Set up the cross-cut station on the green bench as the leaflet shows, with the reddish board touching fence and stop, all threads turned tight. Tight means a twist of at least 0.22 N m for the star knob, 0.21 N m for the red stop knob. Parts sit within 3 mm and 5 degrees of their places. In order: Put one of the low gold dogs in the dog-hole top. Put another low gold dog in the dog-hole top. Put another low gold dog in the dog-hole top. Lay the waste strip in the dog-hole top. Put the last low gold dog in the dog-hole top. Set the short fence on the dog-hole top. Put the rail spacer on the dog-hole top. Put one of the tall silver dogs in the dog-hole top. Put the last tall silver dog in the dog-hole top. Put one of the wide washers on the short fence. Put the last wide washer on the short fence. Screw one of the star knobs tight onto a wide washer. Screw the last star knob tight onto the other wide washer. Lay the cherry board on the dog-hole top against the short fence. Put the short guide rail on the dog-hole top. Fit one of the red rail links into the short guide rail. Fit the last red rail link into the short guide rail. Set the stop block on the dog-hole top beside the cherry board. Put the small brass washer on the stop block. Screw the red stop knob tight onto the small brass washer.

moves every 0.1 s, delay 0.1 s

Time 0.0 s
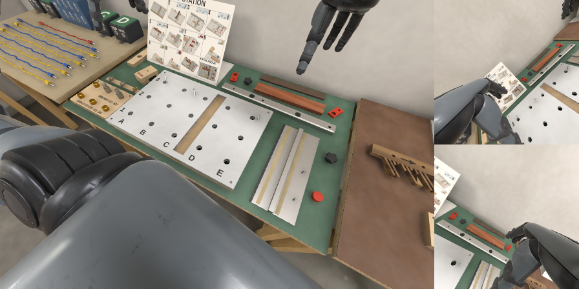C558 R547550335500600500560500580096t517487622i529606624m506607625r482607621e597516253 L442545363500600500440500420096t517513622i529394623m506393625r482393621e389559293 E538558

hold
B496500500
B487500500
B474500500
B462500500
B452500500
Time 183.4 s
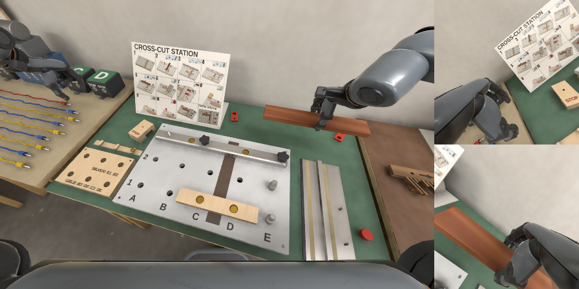C553 R575591343501600501524498597049t516512624i526578625m506578625r485578621e622524249 L374589371501600500473500404029t517484623i526423625m506456575r487460566e375540260 E500553

R500480501e500481500 L500480500e500481500
R500481500e500482500 L500481500e500482499
R500481499e500482500 L500482500e500482500
R500484499e500481500 L500485500e500481500
R500490500e500483502 L500490500e500485499
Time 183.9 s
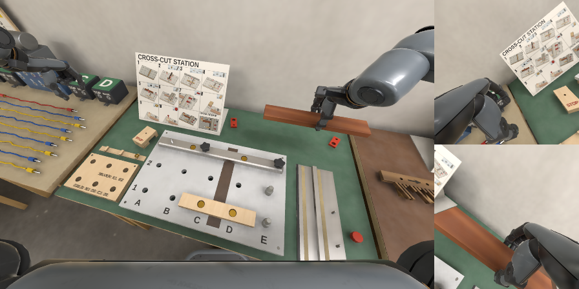C553 R575591343501600501524498597049t516512624i526578625m506578625r485578621e622525249 L374590372501600500473500404029t517484623i526423625m506456575r487460566e375540260 E500553

hold
hold
hold
hold
hold
R487502506
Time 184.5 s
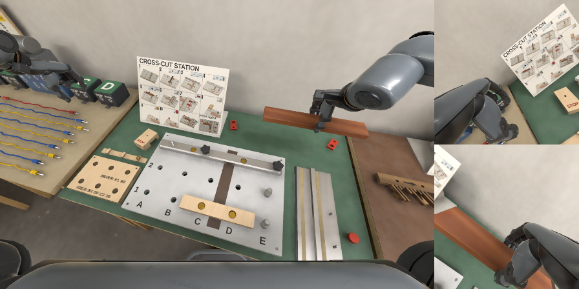C553 R575593343501600501524499597049t516512624i526578625m506578625r485578621e622524249 L374591371501600500473500404029t517484623i526423625m506456575r487460566e375540260 E500553

R473506514
R460510518 L499501501
R450514518
R445516510t504528495m500492498r500497500e471489552
R444517500e468491548
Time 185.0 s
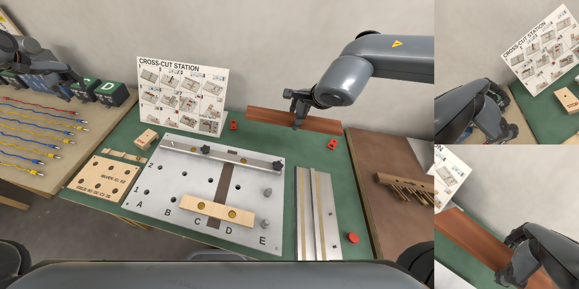C553 R558598350501600501524499597049t516512624i526578625m506578625r485578621e614519269 L374591371501600500473500404029t517484623i526423625m506456575r487460566e375540260 E500553

R444518492e467496544
R444519487e463500542
R447521482e462503538 L501500500
R449521479e461506534
R451522473e459509531
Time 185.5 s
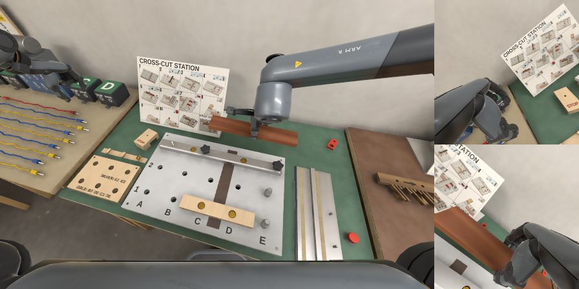C553 R527609345501600501524499597049t517512624i526578625m506578625r485578621e594517293 L374591372501600500473500404029t517484623i526423625m506456575r487460566e375540260 E500553

R453522469t502529494i499485497e457511528
R455523466e455514526 L499499498
R457525465500499501500e453517522
R461528469t501528495i499485497r500497499e454523518
R468531474
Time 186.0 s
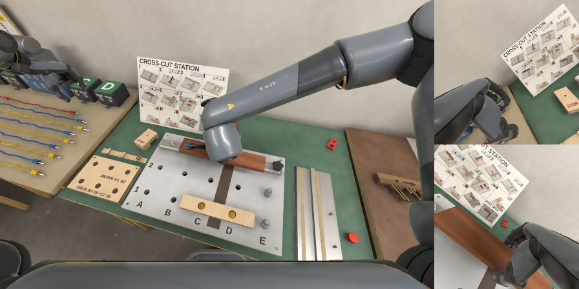C553 R502622328501600501524499597049t517512624i526578625m506578625r485578621e569524308 L373591371501600500473500404029t517484623i526423625m506456575r487460566e375540260 E500553

R480529483
R492524492
R498513498 L502499500
R500503500
hold
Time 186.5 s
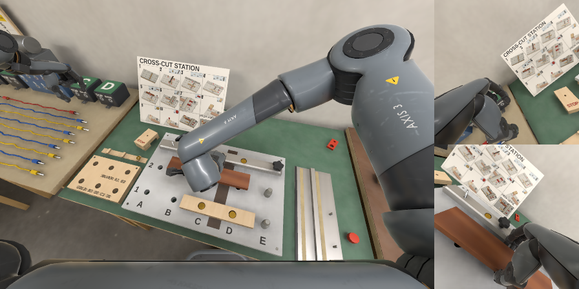C553 R492636320500600501524499597049t517512624i526578625m506578625r485578621e555535312 L374591371501600500473500404029t517484623i526423625m506456575r487460566e376540260 E500553

hold
hold
R501499500
R503500499
R504500499500500501500
R504500499
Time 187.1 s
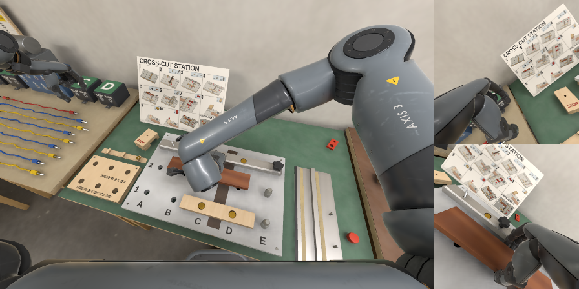C553 R492636320500600501524499597049t517512624i526578625m506578625r485578621e556535312 L374591371501600500473500404029t517484623i526423625m506456575r487460566e376540260 E500553

R503501499499500501500
R502503500
R501503500
R500503500
R499503500
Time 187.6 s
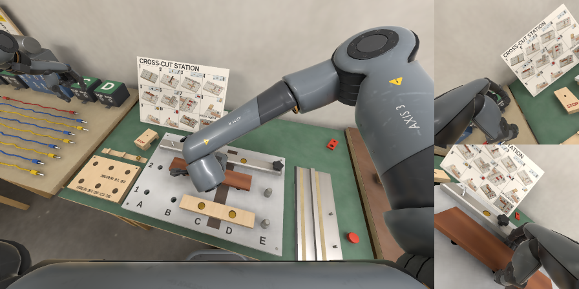C553 R494637319499600500524500597049t517512624i526578625m506578625r485578621e557536312 L374591371501600500473500404029t517484623i526423625m506456575r487460566e375540260 E500553

R500503500
R500503500
hold
hold
R500501499t501521497i500489499m500493499r500498500
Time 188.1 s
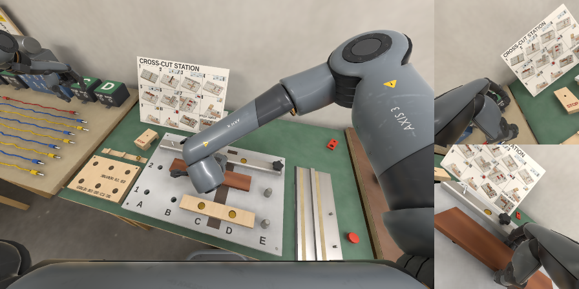C553 R493639320499600500524500597049t516512624i526578625m506578625r485578621e556537313 L374591371501600500473500404029t517484623i526423625m506456575r487460566e375540260 E500553

Rt500507500i500496500m500498500r500499500
Rt500499500i500501500m500501500r500501500
R500500499501500500500t500499500i500501500m500501500r500501500
R500497498506500499500t500499500i500502500m500502500r500502500
R500495498511500497500t500498500i500502500m500502500r500503500
R499494498513500496500t500495500i501506500m500506500r499506500
R500494500512500497500m500506500
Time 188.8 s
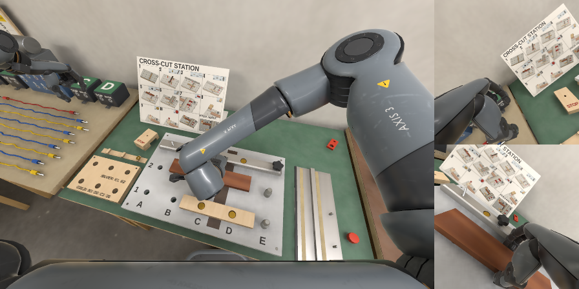C553 R493638319501600509523491597055t516509624i527580625m506580625r484580621e552537313 L374591371501600500473500404029t517484623i526423625m506456575r487460566e375540260 E500553

R502496506508500498500t500498500
R504499514t500501500
R506500518r500501500
R506500518t501503500
R504500514
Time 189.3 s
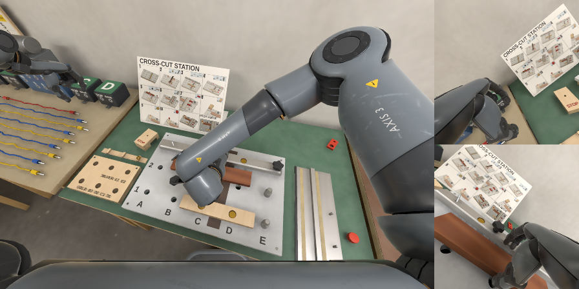C553 R495636324504598521523479595064t516505624i527586625m506586625r484586621e549536313 L374591371501600500473500404029t517484623i526423625m506456575r487460566e375540260 E500553

R502500508t501503500
R501499504
R501499502
hold
Rt500504500
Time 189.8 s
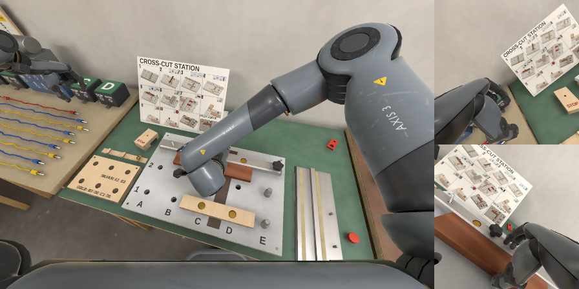C553 R496636329504598521523479595064t517506624i527586625m506586625r484586621e552535313 L374591372501600500473500404029t517484623i526423625m506456575r487460566e376540260 E500553

R500500501
hold
Rt500506499
R500500499
R500498497t500502500i500498500m500497500r500497500
R502486498500501500500t500500501i499492500m500492500r501491500
R508475499499505500500i499489500m500488500r501488500
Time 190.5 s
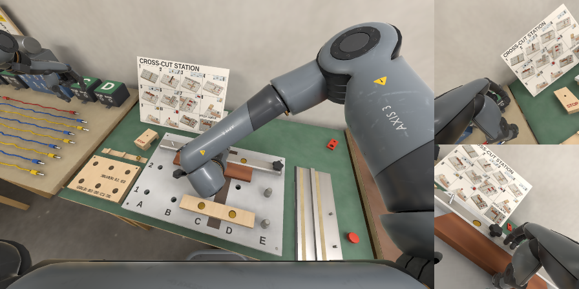C553 R496635328504598521523479595061t517507623i527585625m506585625r484585621e551535312 L374591371501600500473500404029t517484623i526423625m506456575r487460566e375540260 E500553

R526475497498516501500t500499500i499489500m500488500r501488500
R545480496497527502500t500506500i500500499m500501500r500497500
R555486499497533503500t500516499i500498499m500501499r500499500
R557491502497535503500t500503500i500497500m500497500r500498500
R558495502498536503500t500505500m500495500
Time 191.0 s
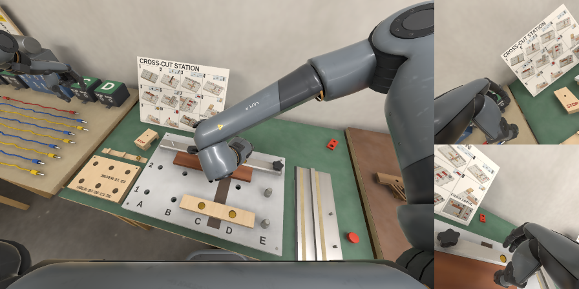C553 R516624328507599514561484577045t517515624i526576624m506577624r485574621e565528310 L374591371501600500473500404029t517484623i526423625m506456575r487460566e375540260 E500553

R557498501498535503500t500504500m500495500
R557501494498534503500t500505500
R558503486499532503500t500505500i500499500
R555505478500528503500i500498500m500499500
R552507472500524503500t501512498i499493499m500496499
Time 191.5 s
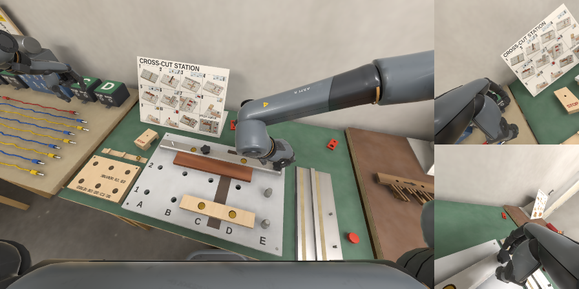C553 R548624324507600507596492526035t517520624i526571625m506571624r485571621e588529302 L374591371501600500473500404029t517484623i526423625m506456575r487460566e376540260 E500553

R549510468499522502500t500502500i500500499m500500501
R546512466500520502500i500502500m500501500
R543515464500517501500
R540519462500515501500
R534525464500512501500
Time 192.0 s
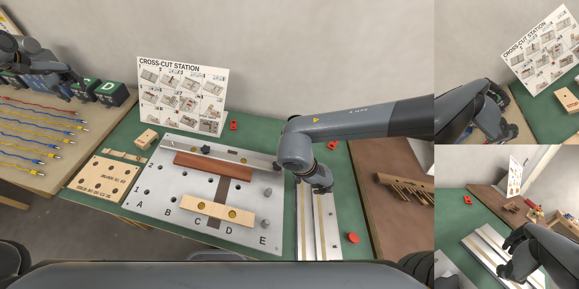C553 R574631306504600505599496488032t517523624i526571625m506571624r485571621e609531285 L374591371501600500473500404029t517484623i526423625m506456575r487460566e375540260 E500553

R527530470500509501500
R517529480500506500500
R508523490
R503513497e497504507
hold
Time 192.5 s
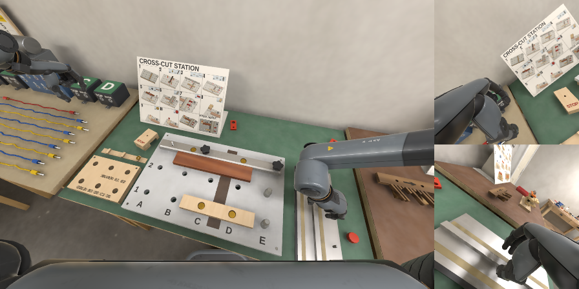C553 R584645295504600505597497476032t517522624i526571625m506571624r485571621e615537277 L374591371501600500473500404029t517484623i526423625m506456575r487460566e375540260 E500553

hold
hold
hold
R500500500
hold
hold
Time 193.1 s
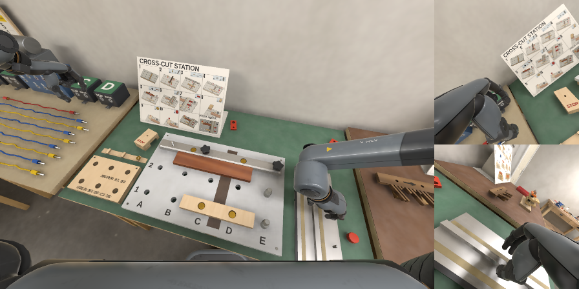C553 R584645295504600505597497476032t517522624i526571625m506571624r485571621e615537278 L374591371501600500473500404029t517484623i526423625m506456575r487460566e375540260 E500553

R501507496
R501514494499501500500t500503500i500498500m500498500r500497500
R501515495t500505500i500495500m500495500r500495500
R501512499t500505500
R501508500t500505500i500495500m500495500r500495500
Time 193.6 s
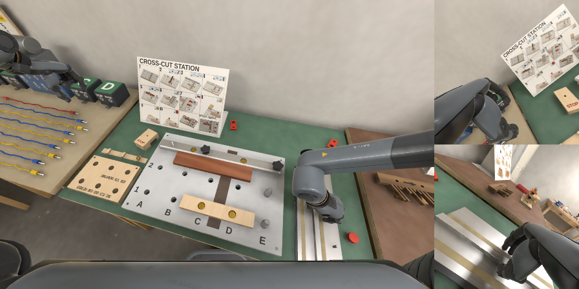C553 R585650293504600504597497475026t517525624i525568625m506568624r486568621e614540280 L374591371501600500473500404029t517484623i526423625m506456575r487460566e375540260 E500553

Rt500504500i500495500m500495500r500495500
Rt500504500i500495500m500495500r500495500
Rt500504500i500495500m500495500r500495500
Rt500505500i500495500m500495500r500495500
Rt500505500i500495500m500495500r500495500
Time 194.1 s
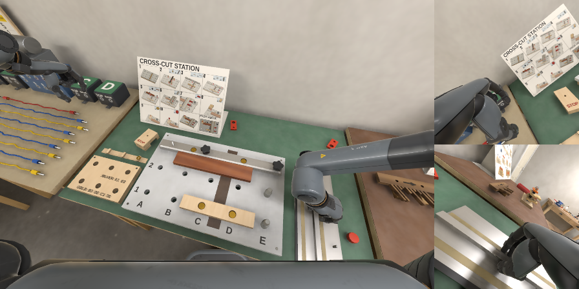C553 R585651293504600504597497475015t517530624i525561625m506561625r486561621e614541281 L374592371501600500473500404029t517484623i526423625m506456575r487460566e376540260 E500553

Rt500502500i500498500m500499500r500499500
Rt501515495i499493497m500497498r500497499
Rt503529488i499486494m500493496r500495498
Rt505539481i498480491m500490495r500494498
Rt505537482m500490495
Rt505537482i498479491m500489495
R500499499r501493497
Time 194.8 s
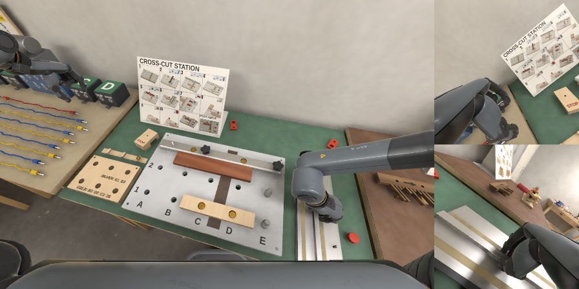C553 R585652293504600504597497476010t517533623i525559624m506559624r486559621e614541281 L374592371501600500473500404029t517484623i526423625m506456575r487460566e376540260 E500553

R500495500
R499483502
R497469505
R492456512
R486453520i498478490r500495498
R481459528
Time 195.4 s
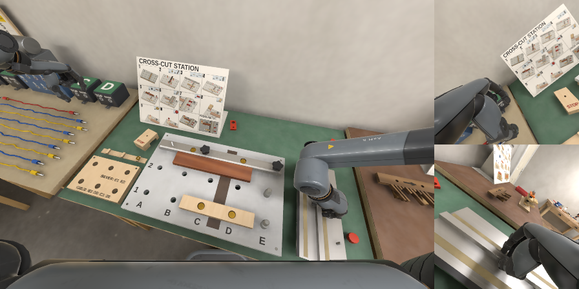C553 R583640296504600504597497475010t517533623i525559625m506559624r486559621e615535276 L374591371501600500473500404029t517484623i526423625m506456575r487460566e375540260 E500553

R478465533
R473468533e482489521
R468470529e478490525
R463472525e477493526
R459475520501499500500e474495527
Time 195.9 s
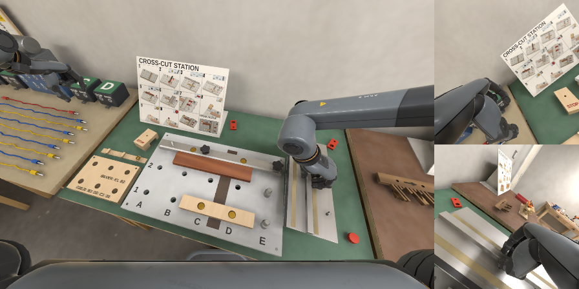C553 R570621312504600503597497475010t517533623i525559625m506559624r486559621e608528284 L374591371501600500473500404029t517484623i526423625m506456575r487460566e375540260 E500553

R456479508e471496526
R453482497e472498524
R452489488e468502525
R451495484e464504525
R452503486e457501524
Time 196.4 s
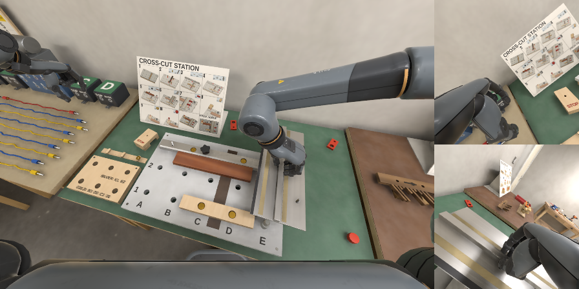C553 R545612314504600504597497476010t517533623i525559625m506559624r486559621e592527299 L374591371501600500473500404029t517484623i526423625m506456575r487460566e375540260 E500553

R453511490e451503523
R459522493e456513520
R468531496e464521515
R482531498e476520509
R494524499
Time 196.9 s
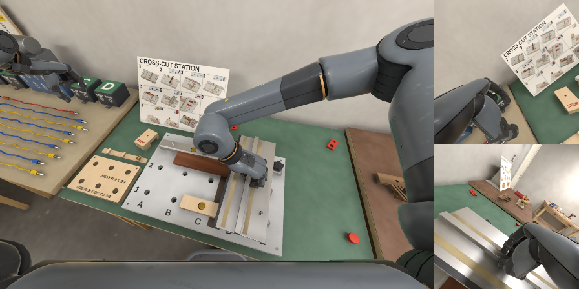C553 R522622309505600504597496476010t517533623i525559625m506559624r486559621e569533310 L374592371501600500473500404029t517484623i526423625m506456575r487460566e376540260 E500553

R500512499
R501502499
hold
L499500499
hold
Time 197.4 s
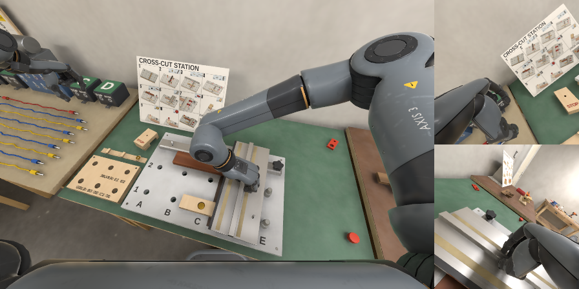C553 R520629309504600504597497476010t517533623i525559625m506559624r486559621e565537312 L374591371501600500473500404029t517484623i526423625m506456575r487460566e375540260 E500553

hold
hold
R500498498
R500498497500499498500
R500498496501498497500
R499498496501498497500
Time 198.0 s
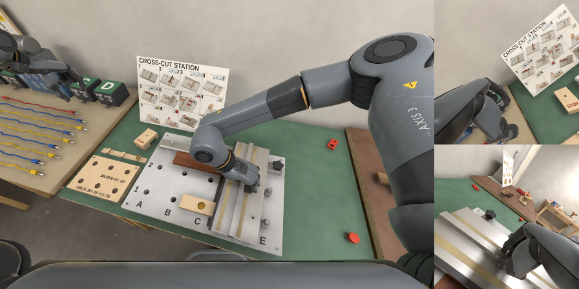C553 R520629308505600504597496477010t517533623i525559625m506559624r486559621e564538312 L373591371501600500473500404029t517484623i526423625m506456575r487460566e375540260 E500553

R499500496
R500502498
R501503499
R500502499
R500501499t506536482
